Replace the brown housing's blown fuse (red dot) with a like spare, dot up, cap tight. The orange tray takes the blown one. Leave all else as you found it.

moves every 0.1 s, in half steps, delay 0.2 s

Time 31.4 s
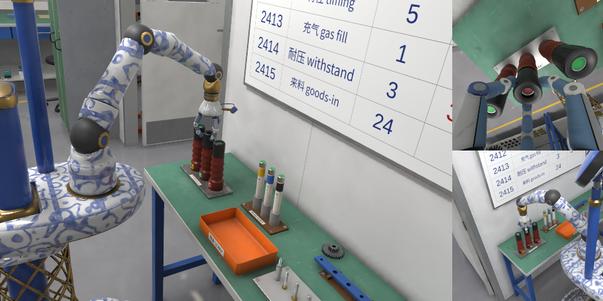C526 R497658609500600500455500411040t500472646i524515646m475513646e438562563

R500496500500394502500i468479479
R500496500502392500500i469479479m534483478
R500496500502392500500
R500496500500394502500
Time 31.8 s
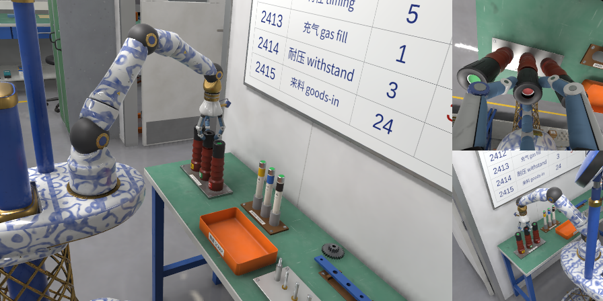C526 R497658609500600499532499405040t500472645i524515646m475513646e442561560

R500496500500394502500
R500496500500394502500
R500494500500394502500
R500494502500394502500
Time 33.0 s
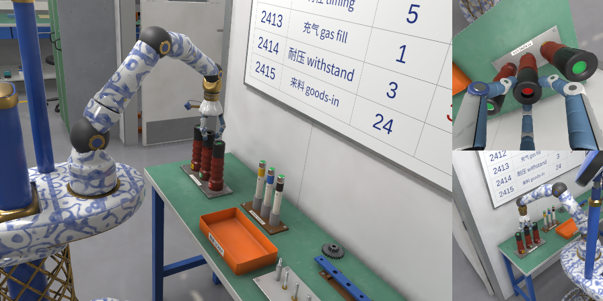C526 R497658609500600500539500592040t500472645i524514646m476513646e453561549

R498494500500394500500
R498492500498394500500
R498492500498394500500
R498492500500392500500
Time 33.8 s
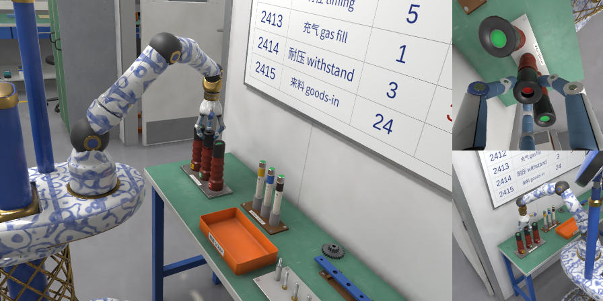C526 R497658609500600500406500535040t500472645i525513646m477513646e462564542

R500492500500394500500
R500492500500394500500
R500492500500400500500
R500492500500438500500
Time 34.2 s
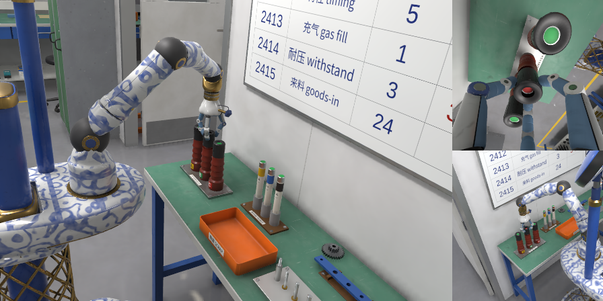C526 R497658609500600500409500458040t500472645i526513646m477514646e466566539

R500498500500478500500
hold
hold
R500478500
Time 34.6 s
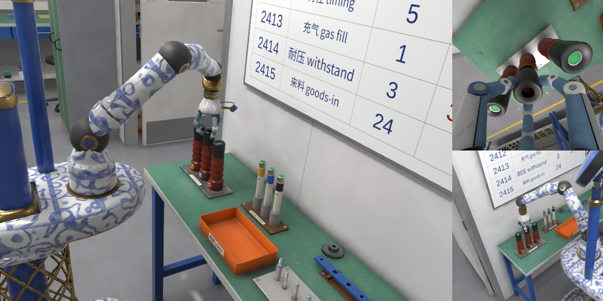C526 R497657609500600500439500421040t500472645i526513646m478514645e469568537

R500454500
R496432496i466480479m531482480
R487422491500502500500
R462442479500514500500
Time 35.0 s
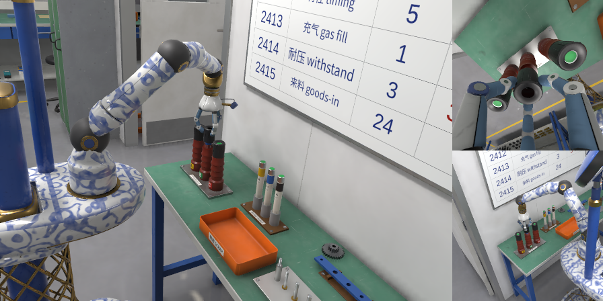C526 R497652609500600500439500421040t500472645i526513646m478514645e467566536

R435474463500526500500
R418494454498532500500
R414504450498534502500
R420526454500536502500
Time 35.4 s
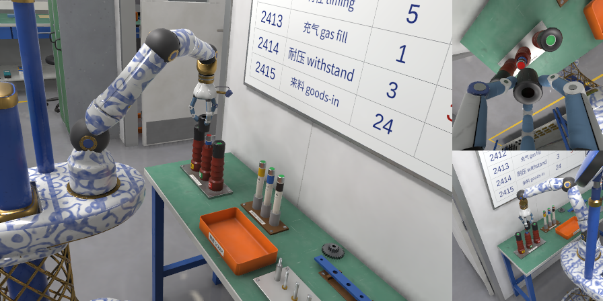C526 R489640604501600501432501427040t500472645i526513646m477514645e459557531

R431548459500536502500
R452570471498532502500
R473588484498528500500
R490600495500524500500
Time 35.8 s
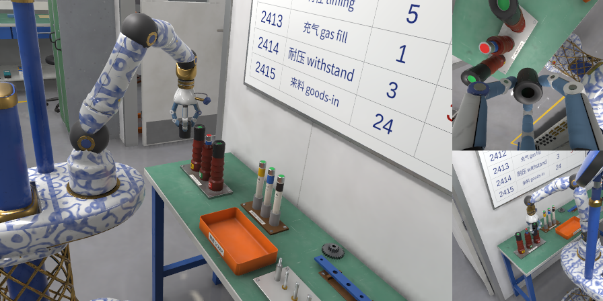C526 R474644596501600501417501445040t500472645i526513646m477514645e445549525

R496602498502520502500i466481478m531482480
R498600500502520500500
R500600500500520500500
R500598500500520500500
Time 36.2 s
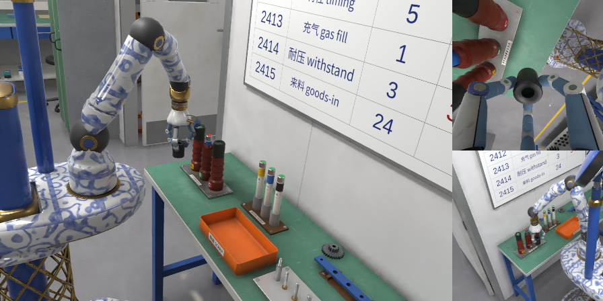C526 R468667593500600500407500464040t500472645i526514646m477514645e452553531

R500594500500518498500
R500574498500514498500
R500552500502508500500t500520491i474484485m525486486
R500536500502504500500t500507498i490494497m509495497
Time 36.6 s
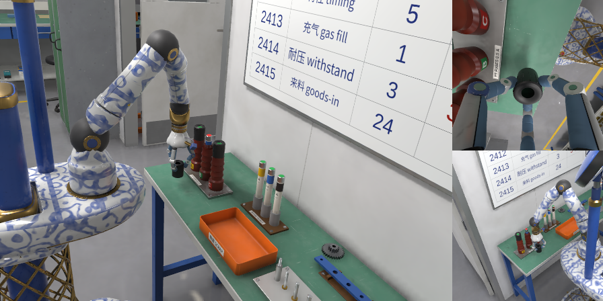C526 R468689593500600499402499479040t500472645i525514646m477513645e460563542

R500526500t500499500i500500501m500500501
R500514500t500499500i501501500m499501500
Rt500499499i501501499m499501499
Rt500498500i501501499m499501499
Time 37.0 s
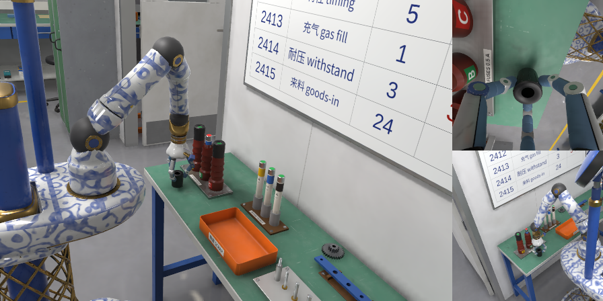C526 R468698593500600500401499483042t500471646i526514647m476514646e463568548

Rt500495500i504502500m494503500
Rt500494500i505503500m494504500
Rt500496501
R500496500t500498501m497502501
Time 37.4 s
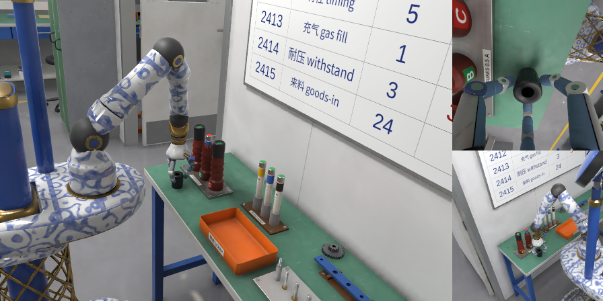C526 R468699593500600500402500483048t500468646i528516646m473515646e463568548

R500476500
R500452498500502498500t500502500i498499500m501499500
R500428498506508494500t500505500i496498500m504497500
R498412498511514491500
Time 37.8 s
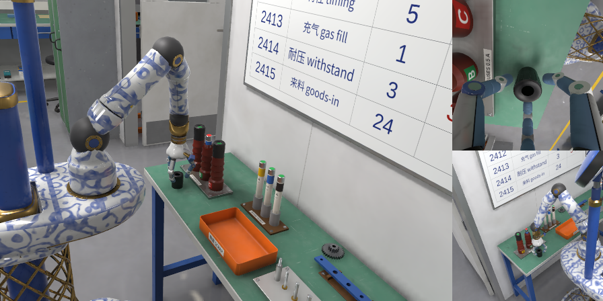C526 R468698593500600500402500483058t500463646i532518646m468519646e462566547

R498402498517518487500i496498500m504498500
R500398498519522485500t500504499i495497499m505497499
R500398500519524485500t500501500i499500500m501500500
R504402502519524485500
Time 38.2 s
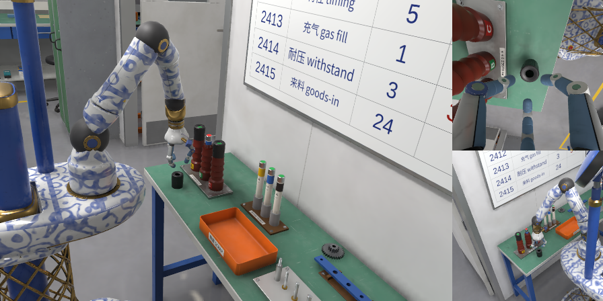C526 R468678593507599508401508492049t500468647i529516646m472516647e450554537

R519420507521522484500i501501501
R533444514523522484500t500499500m499500500
R550470524525520482500
R562488530527518482500
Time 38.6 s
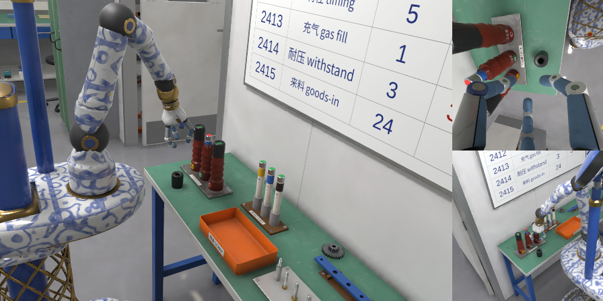C526 R470657593522595520403520512046t500469646i527516646m473516646e430544526

R562500530527516484500
R558506526525514484500
R546510525519510489500
R534512522512506493500
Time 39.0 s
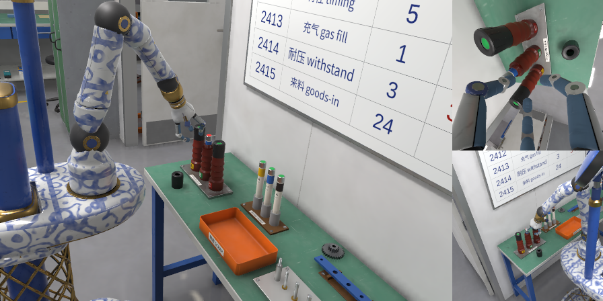C526 R483653599537586534409528530047t500468646i528516647m473516646e429544527

R529514518506504496500
R525518518
R524520520t500504500i496497500m504498500
R523520518
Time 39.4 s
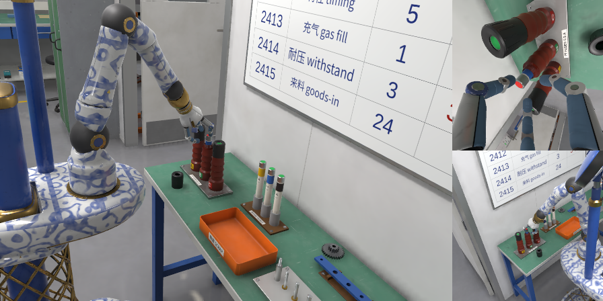C526 R492656604544581540412530538047t500468646i528516647m473516646e431546535

R515514513t500504500i496497500m504498500e517510517
R507504508t500504500i495498500m504498500e507504508
Rt500504500i495498500m504498500e500500502
Rt500504500i495498500m504498500
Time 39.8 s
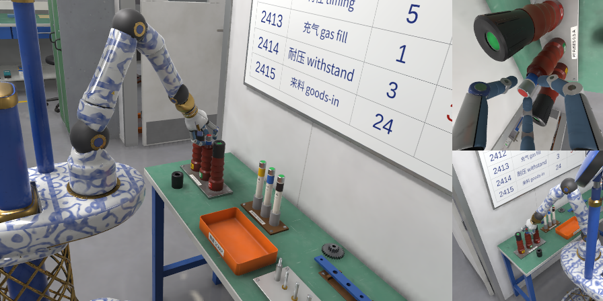C526 R496660608545580539413530538039t500472646i524513647m476514646e436549540

Rt500504500i495497500m504498500
Rt500504500i495497500m504498500
Rt500504500i500500499m504498500
Rt500499500i500500499m504498500
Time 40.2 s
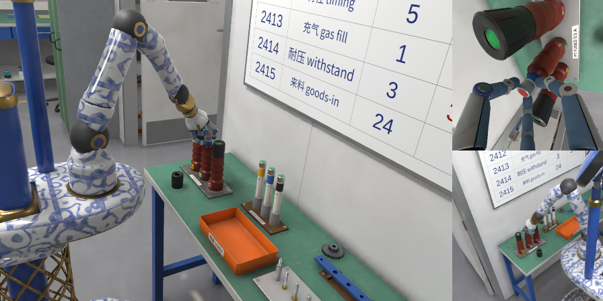C526 R496660608545580540413530538030t500477646i519511647m480512646e436549540

Rm504498500
Rt500504498i494496498m504497498
Rt500511496i487492494m510494494
Rt500514495i484491492m513492492
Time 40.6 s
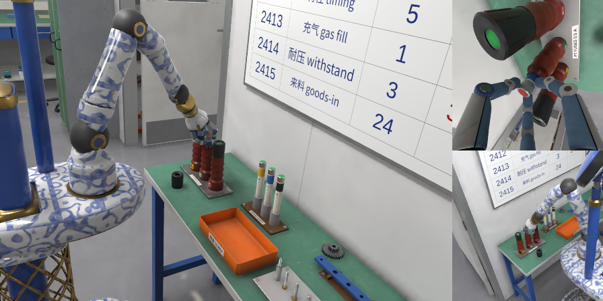C526 R496660608545580540413530538027t500477647i519512647m484510647e436549540

hold
R500494498
R500484500
R502470502
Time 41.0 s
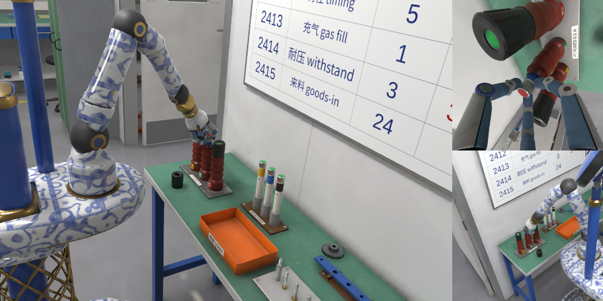C526 R496660608545580539413530538024t500479646i518511646m485509646e436549540

R502456502502500498500t500513494i483490491m514490491
R502442500t500514493i481489490m516489490
R502422502t500516493i479488489m518488489
R504406502
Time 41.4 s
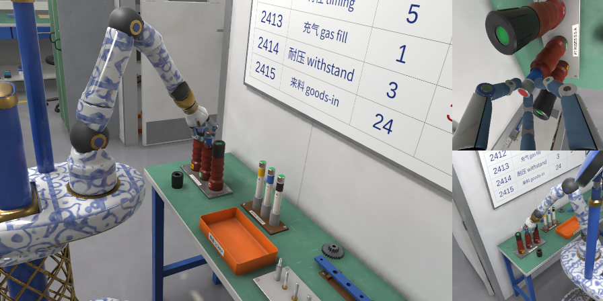C526 R496657608545580539413530538023t500479646i518511646m485510646e434547537

R502398500
R502398502502500498500
R502398502
R502396502
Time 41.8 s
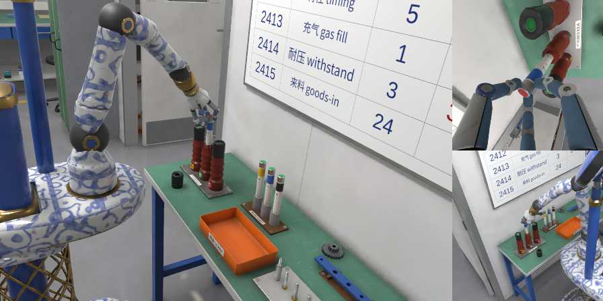C526 R496637608545580539413530538023t500480647i518511646m485509646e429543526

R502392500
R501396492500502498500
R502420472494508496500t500516492i485492491
R504448450488514495500
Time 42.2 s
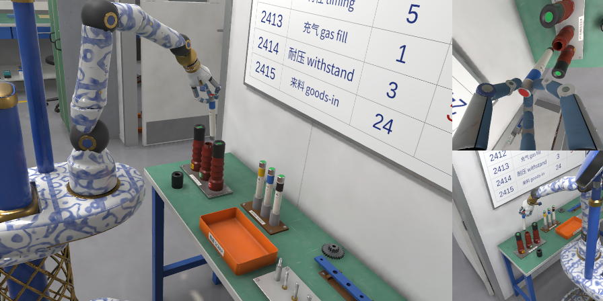C526 R496615608545580540413530538019t500480646i514508645m486510646e420541522

R505476427479520493500
R506496415475524492500
R505508407473526492500i486493492m517487488
R507512403473528492500
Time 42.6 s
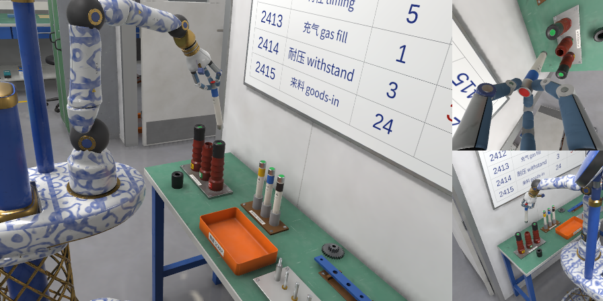C526 R497603598550582528417536543019t500480646i513508645m486510646e411541520

R509514405471528490500
R511520407471528490500
R513528409473528492500m517486489
R517536408473526492500
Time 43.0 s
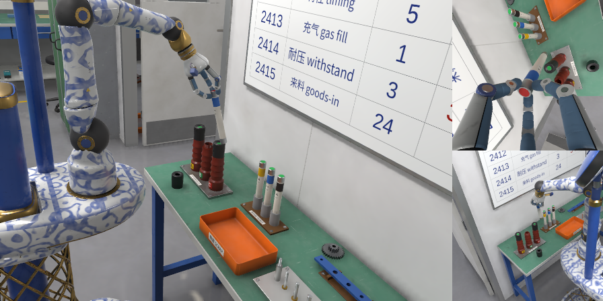C526 R498605577558581502429550550019t500480646i513509645m485510646e405541519

R522546410475524492500
R524556412477522494500
R528566418480518495500
R531572424482516495500
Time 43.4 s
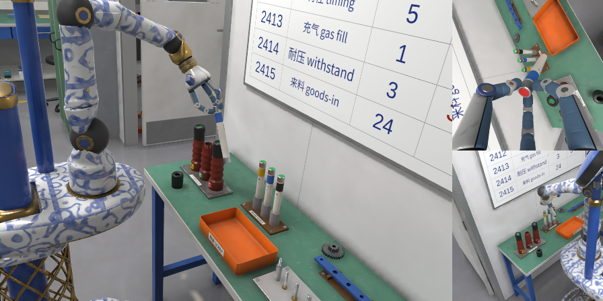C526 R502613557560576476442563552019t500480646i513509644m485509646e406541520

R533576431483516493500t499517491i487493493m516486489
R533578433483516493500
R535580435484514495500
R535582435486514495500
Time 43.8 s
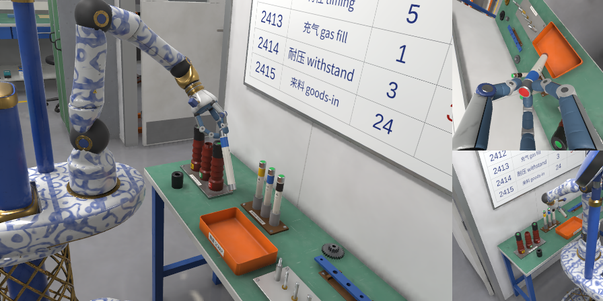C526 R509628539558570458451571550019t500480646i513509644m485509646e420541520

R533580435486514495500
R532576440486512495500t499517491i488492494
R525562452488510495500
R516544467492506497500
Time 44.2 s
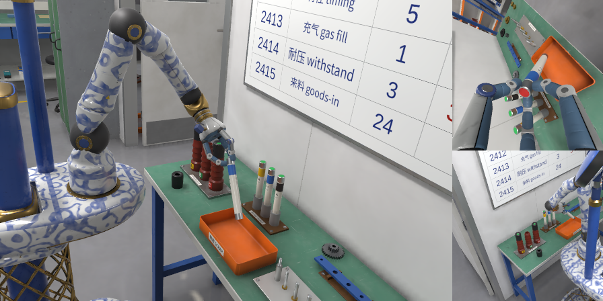C526 R516645524554563444458578547019t500480646i512509644m484509646e442547519

R507522483496504498500t499517491i489493494
R502506494498502498500t499517491
R500500500t499517491i490493494
Rt499517491
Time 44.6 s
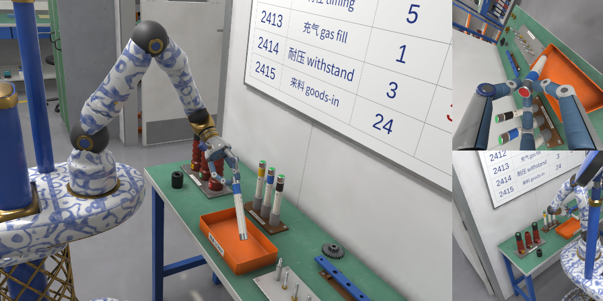C526 R520655516552558437463581544019t500480646i512509645m484509646e454553520

R500506502t499516492i491493496m516487490
R500530502498498500500t499515493i493494497m514487491
R500554502498496500500t499514493i494495497m513488491
R500566502500496500500t499513493i494496497m512488492e554540504
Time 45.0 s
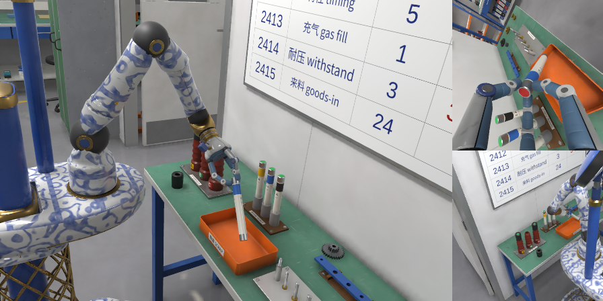C526 R520655516552558437463582544019t500480646i512509645m485509646e455553520

R498564502t499513494i495496498
R498558502502500500500t499512494m511489493
R494550506504500504500t499512494i496496498
R491546515509500507500t499512494
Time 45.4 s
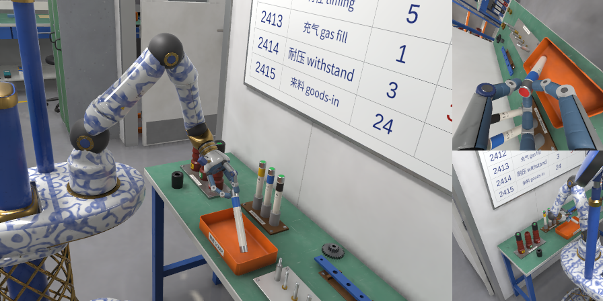C526 R520668517554557438462582543020t500480646i513509645m484509646e466561521

R487546517513502511500
R491550515517502515500
R495550510519502517500t499508497i496497498m509488494
R496548504521504517500t499508497i493496497m511487492
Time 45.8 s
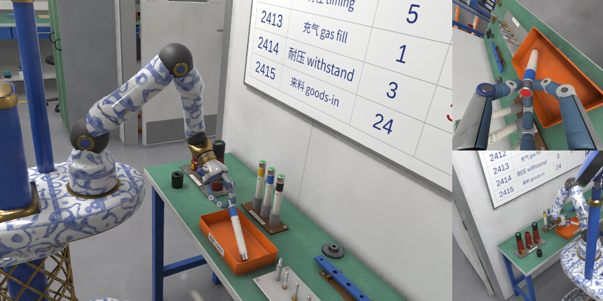C526 R518679520550563441459577548020t500482645i514510646m484510646e472567522

R498546502521504517500t499507498e515516463
R500542500523504516500t499506499i492496496m514487491
R502538500523506516500t499502500i495498497m510493494
R500532500521506517500t500499500i497499499m503502500
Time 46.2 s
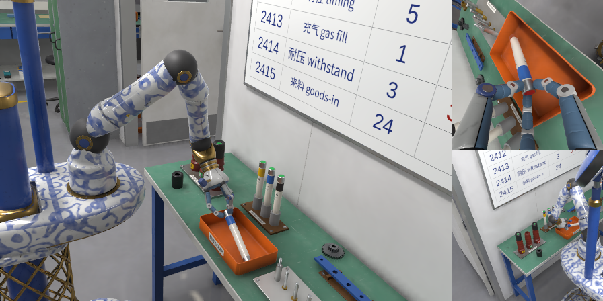C526 R517690521541576449452565559020t500486643i516511647m481509647e476571518

R498526502519504515500t500497500i497499499m497506502
R500514500t500496500i498499499m495506503
R500502500504500504500t500495501i502501499m495506501
Rt500490502i507503499m494506500
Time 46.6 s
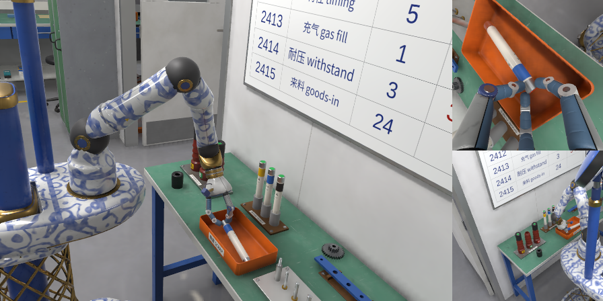C526 R517698522529587461448549570020t500486643i518512648m483506646e478573510

Rt500491503
Rt500493502i505502500m498503499
hold
R498484500t500498501
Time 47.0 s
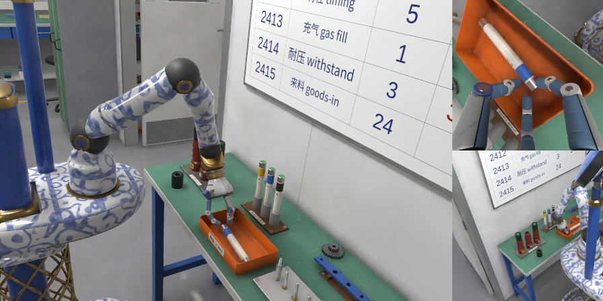C526 R517699522528588462447547571033t500477645i521513646m477513647e477573509

R498460502
R498438504
R501424508
R511416513502498502500e455456487
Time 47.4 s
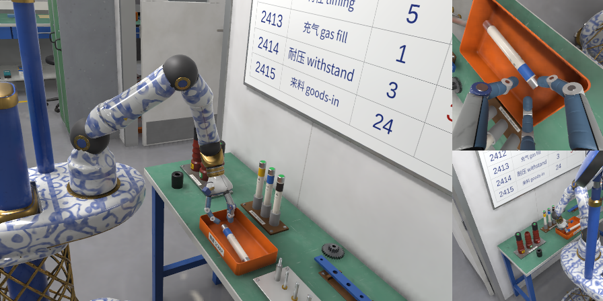C526 R517695522528588462447547571038t500474646i523514646m477514646e475570509

R526414520504496506500e459464481
R538414525507492510500e467474482
R544412529507490510500e475482482
R548412531509490509500
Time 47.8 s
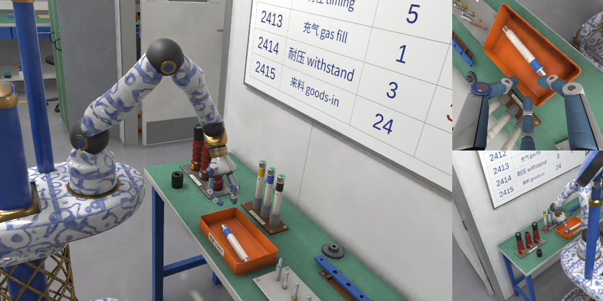C526 R519677525527590465445545571038t500473647i523514646m477514646e465561507

R550414530509490509500
R555422536511486511500
R559434540513484515500
R563452540515482519500
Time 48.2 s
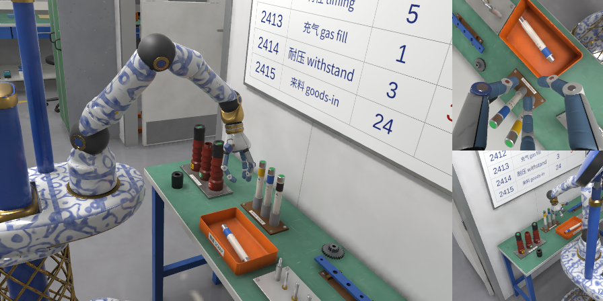C526 R529658532523593472437536569038t500473647i523514646m477514646e461558504

R563470540517478519500
R561486538517478519500
R559496536517478519500
R550504530515482517500
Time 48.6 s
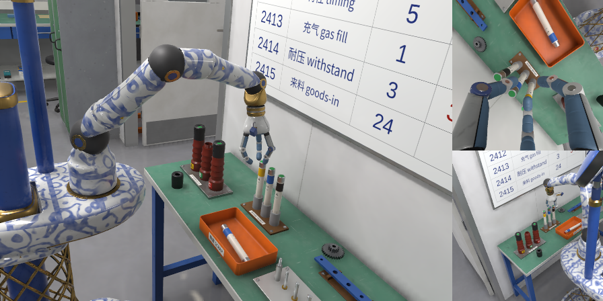C526 R542646541513598486424519562038t500473647i523514646m477514646e470566503

R536508523513486513500
R521506515509492507500
hold
hold
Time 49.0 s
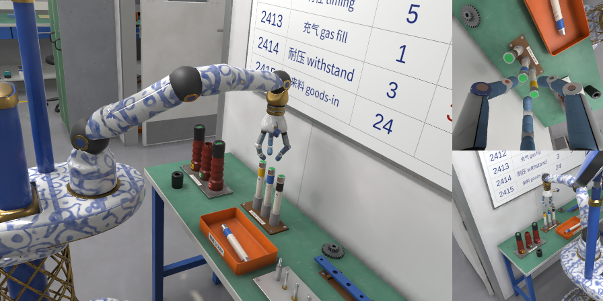C526 R552646548501600499415501552038t500473647i523514646m477514646e481579507

R500504500
R504520500
R508540497e512520493
R508548497e514524493
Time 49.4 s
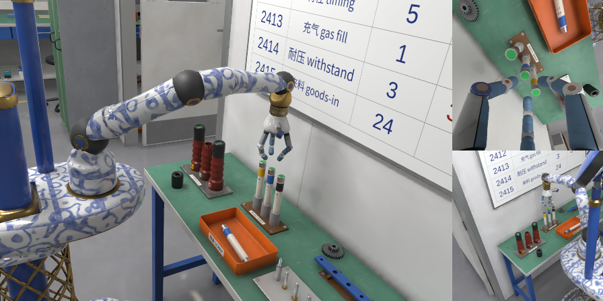C526 R553647549500600500414500551038t500473647i523514646m477514646e483581508

R506548498t500503500i498499500m502499500e512520495
R502542500t500505500i496498500m503498500
R502534500t500505500m503498500
R500518500t500505500i496497500m503498500
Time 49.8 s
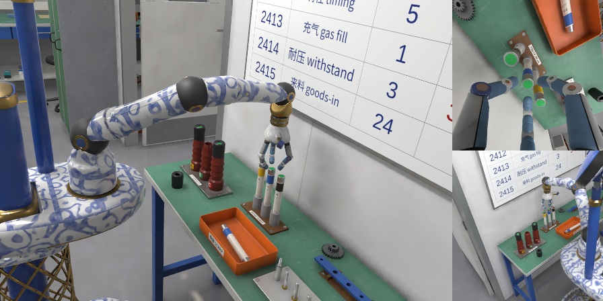C526 R554656548500600500414500551038t500474647i523514646m477514646e485585507

R500506500t500505500i496497500m504498500
Rt500505500i496497500m504498500
Rt500505500i496498500m504498500
Rt500500499i501500500m504498500
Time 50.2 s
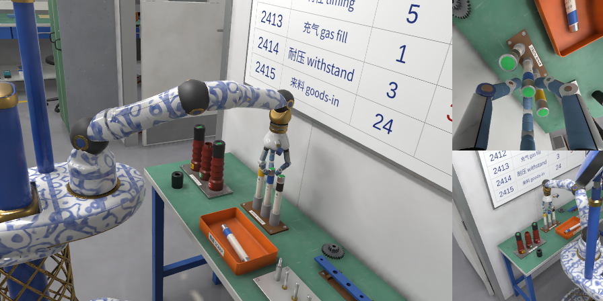C526 R554661548500600500414500551027t500480647i519511646m480512646e486587506

Rt500499500i501500500m501499500
Rt500508496i489493494m509494495
Rt500516493i481489490m516490490
R500494500i481489490m517490490
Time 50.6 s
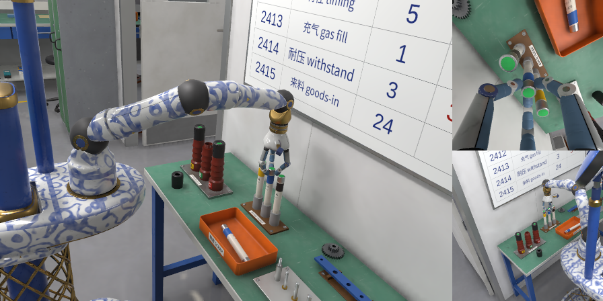C526 R554661548500600500414500551023t500482647i518510647m483510647e486587506

R500472500t500515493i481489490m518490490
R498446500
R498424500
R496412500t500517492i479488488m520489488
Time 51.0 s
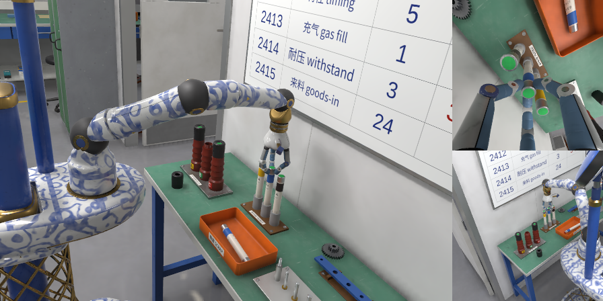C526 R555659548500600500414500551019t500484646i516509646m484509646e485586506

R477416492t500519490i477486485m522488486
R453428481t500520489i475485483m525486484
R426448473e446436450
R408466475
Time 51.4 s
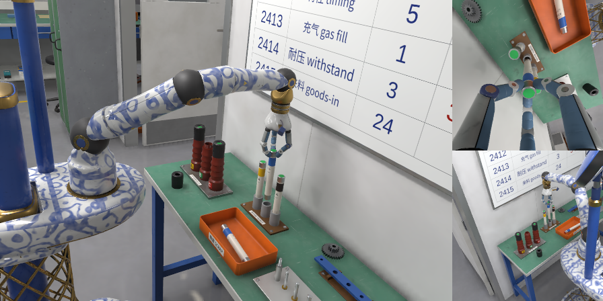C526 R552642548500600500414500551018t500485646i516510646m484509646e481579507

R403468493500496502500
R407460519500492502500
R417456546498490502500
R428454563500488502500
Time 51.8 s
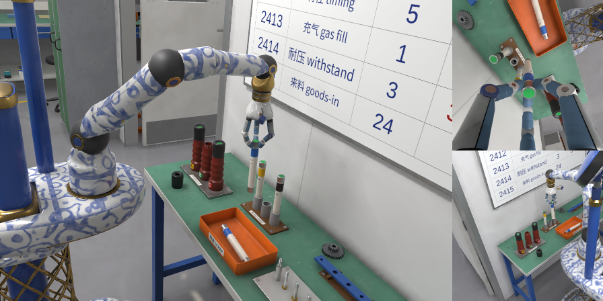C526 R535633544501600500414501550018t500485646i516509646m485509646e467564497

R435452571500488502500
R437450571500488502500e482484527
R437450573500488502500
R439450573500488502500
